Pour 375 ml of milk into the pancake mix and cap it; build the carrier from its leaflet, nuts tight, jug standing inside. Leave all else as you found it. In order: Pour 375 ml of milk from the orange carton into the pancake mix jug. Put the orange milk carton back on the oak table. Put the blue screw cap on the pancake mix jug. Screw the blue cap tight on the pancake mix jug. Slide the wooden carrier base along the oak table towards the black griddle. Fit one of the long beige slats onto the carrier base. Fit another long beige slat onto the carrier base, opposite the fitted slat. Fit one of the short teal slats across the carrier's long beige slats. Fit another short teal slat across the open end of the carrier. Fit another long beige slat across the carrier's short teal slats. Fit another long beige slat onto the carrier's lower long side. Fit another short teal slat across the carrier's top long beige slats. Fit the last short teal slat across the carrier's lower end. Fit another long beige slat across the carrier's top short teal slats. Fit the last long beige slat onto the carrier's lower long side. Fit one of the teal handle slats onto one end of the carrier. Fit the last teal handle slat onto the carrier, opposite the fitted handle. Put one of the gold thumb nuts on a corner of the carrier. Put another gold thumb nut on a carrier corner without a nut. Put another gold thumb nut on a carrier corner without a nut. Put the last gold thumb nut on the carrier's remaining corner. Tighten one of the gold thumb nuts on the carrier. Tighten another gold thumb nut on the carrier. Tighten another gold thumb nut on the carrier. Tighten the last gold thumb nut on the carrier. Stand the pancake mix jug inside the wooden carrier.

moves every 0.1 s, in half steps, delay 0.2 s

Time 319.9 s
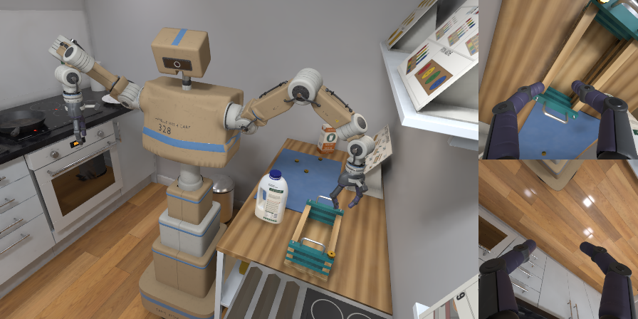C530 R355628492500600500532500405062t500460646i500539647e330557540 L609655451502600499402502482038t500527646i500472647e558556470

L510506625
L503506628502504501500
L494506625502506501500
L487508625e518504523
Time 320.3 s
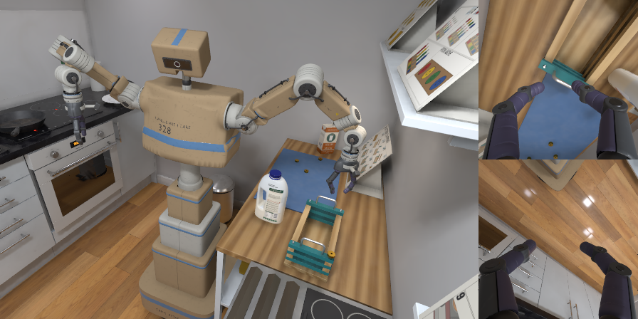C530 R355628492500600500532500405062t500460646i500539647e330557540 L612657476501600499401501486038t500527646i500472647e562555477

L481510625502504501500e523514514
L475510623502504501500e526516516
L472518617500506500500e531518528
L470538611500506500500e540526539
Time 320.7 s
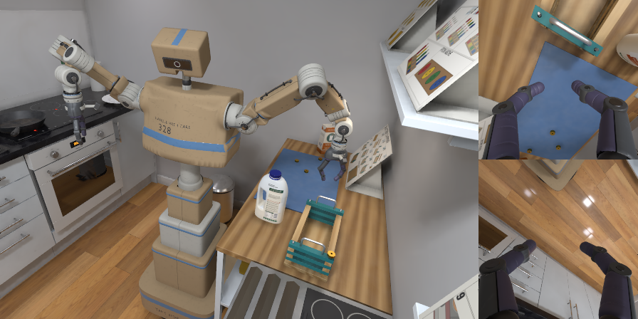C530 R355628492500600500532500405062t500460646i500539647e330557539 L609659502501600499401500489038t500527646i500472647e566555482

L474564593502504501500e552552531
L482590566502504501500e563590506
L489598538503504500500e557606491
L493592520503504500500e543600489
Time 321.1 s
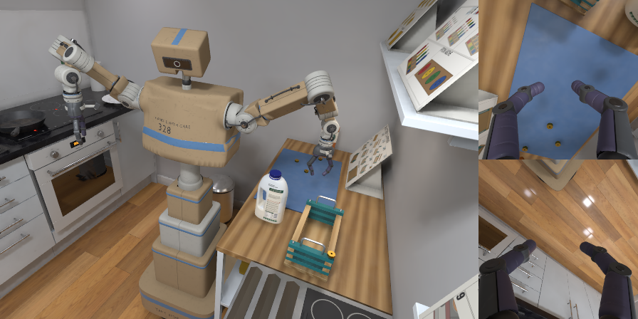C530 R355628492500600500532500405062t500460646i500539647e330557539 L604670522500600499400500493038t500527646i500472647e575562490

L498564509e525572492
L497532503
hold
hold
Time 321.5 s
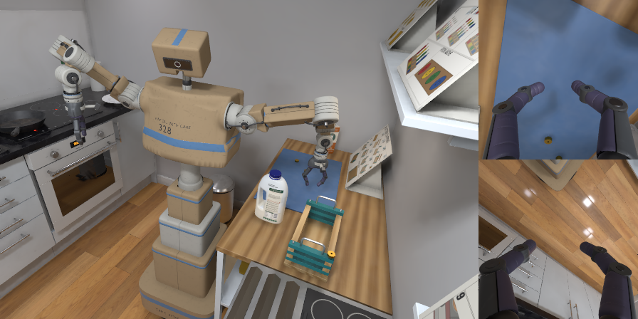C530 R355628492500600500532500405062t500460646i500539647e330557539 L603687526499600500400499495038t500527646i500472647e584581488

hold
hold
hold
L500498503
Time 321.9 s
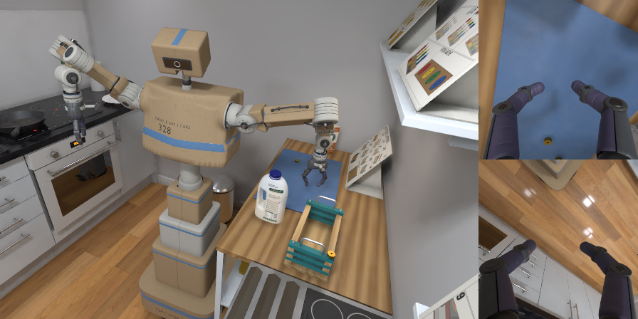C530 R355628492500600500532500405062t500460646i500539647e330557539 L603687526500600500400500495038t500527646i500472647e584582488

L500498503
L500498503
hold
hold
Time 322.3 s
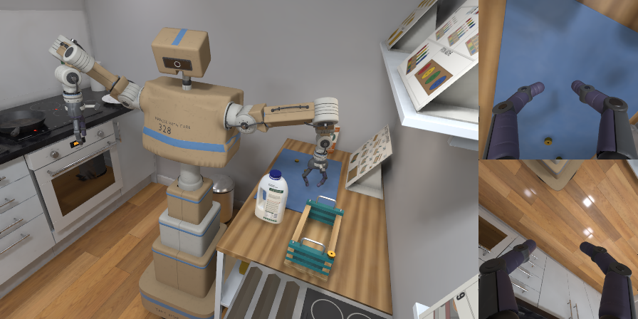C530 R355628492500600500532500405062t500460646i500539647e330557539 L603687526500600500400500495038t500527646i500472647e584582488

B498501503
B489502516
B477504534
B466506550
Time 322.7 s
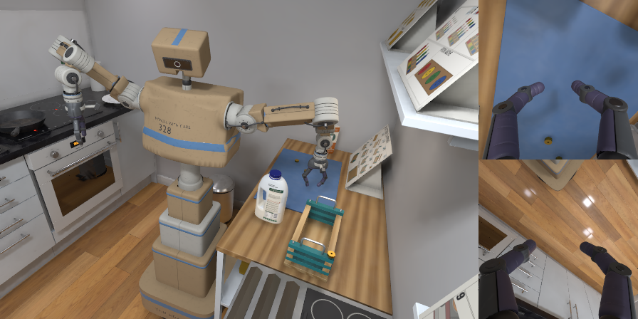C530 R356628491500600500532500405062t500460646i500539647e330557539 L604687527500600500400500495038t500527646i500472647e585582489

B459507560
B459507560
B464506553
B473505540
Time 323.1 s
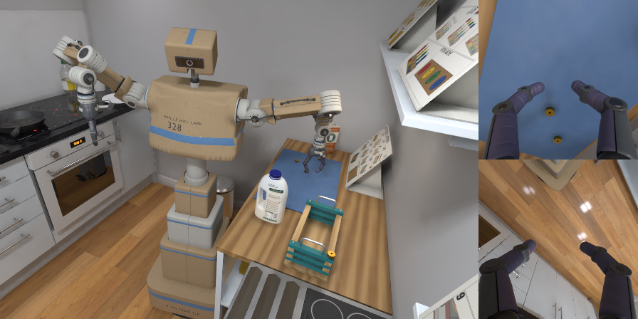C530 R370628492499600499546500411062t500460646i500539647e336557536 L610687563500600500402500480038t500527646i500472647e596583517

B486502521
L497496495500500500500
hold
L498498499
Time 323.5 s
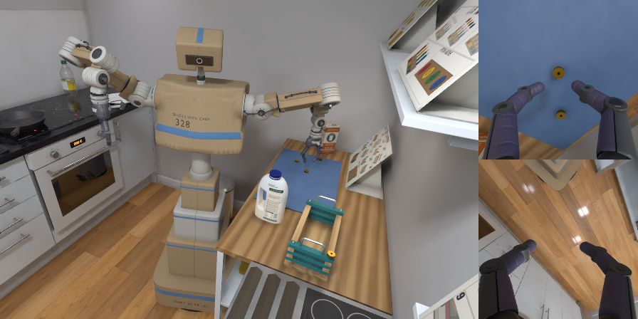C530 R379628493500600499554500416062t500460646i500539647e342557531 L611687586500600500404500471038t500527646i500472647e602582543

hold
hold
hold
hold
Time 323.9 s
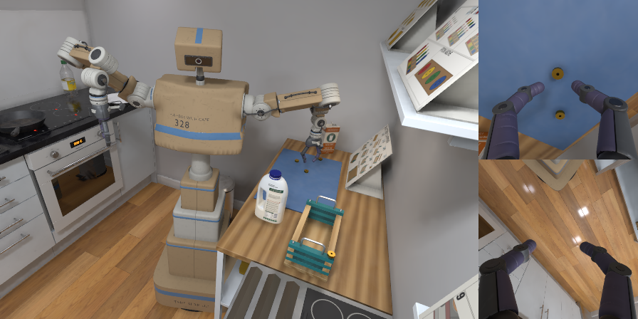C530 R379628492500600500554500416062t500460646i500539647e343557531 L611687585500600500404500471038t500527646i500472647e602583544

L496530507e510538501
L495562512e517574501
L497572510e515580504
L498564506e509564502
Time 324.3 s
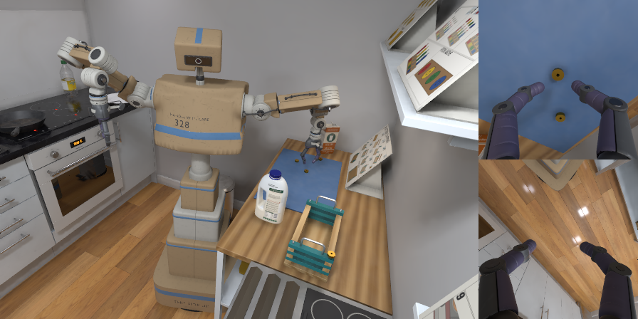C530 R379628492500600500554500416062t500460646i500539647e342557531 L611691586499600500404499471038t500527646i500472647e603585544

L497548503500498497500e505544504
L497528503e503526503
L499512502
hold
